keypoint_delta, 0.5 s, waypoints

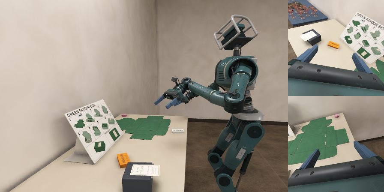R 278 337 1592, -85 49 20, 23 0 97, 110. L 94 210 976, -77 50 -40, -46 1 89, 110. Base. Camera 1266, -1 16 99, 100 4 0

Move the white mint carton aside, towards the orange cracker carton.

R500500500 L535543592567569545508556547 B500500500
